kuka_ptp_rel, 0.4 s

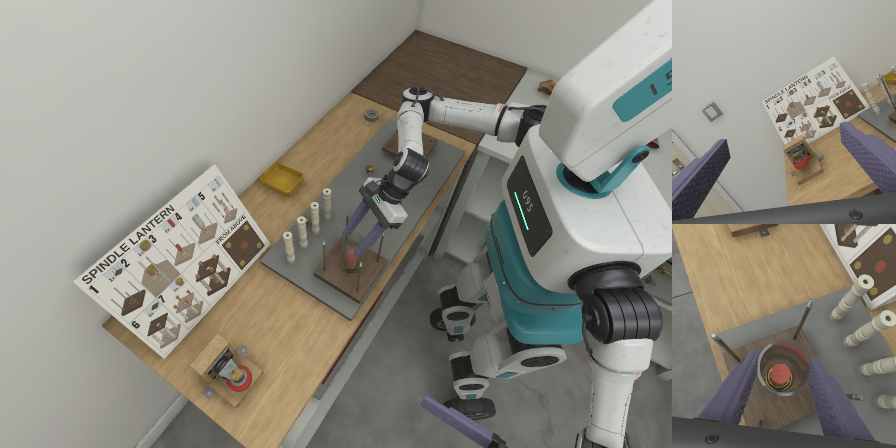R joints 79 32 -75 116 -120 85 55, 494 -43 170, 45 22 -87, 43 -90 0, 57. L joints -10 35 58 116 108 -75 114, 418 418 315, 83 -55 -7, -53 -75 -40, 128. Torso joints 396. Base. Camera 553 500 1012, -1 -58 -82, -100 0 2

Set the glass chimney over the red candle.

R: PTP_REL {A1 -1.00, A2 0.32, A3 -0.64, A4 0.10, A5 -1.17, A6 -0.85, A7 -0.01}
R: GRIP(45.5)
